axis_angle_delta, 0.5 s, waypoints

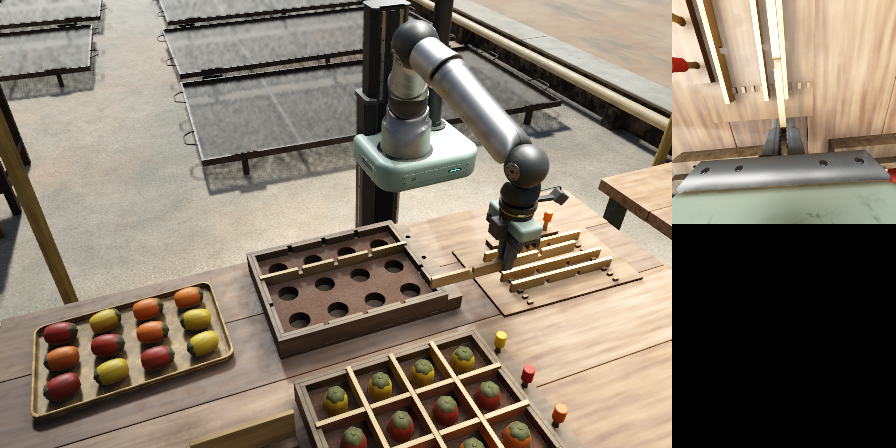R 640 -83 94, 0 0 -100, 100 -3 0, 7. Base. Camera 1297 -694 802, -76 28 -59, 36 93 -1

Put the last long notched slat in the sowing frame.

position: -5.9 -18.4 0.5; rotation: 0.62 0.10 0.78 0.8; gripper: 0.0
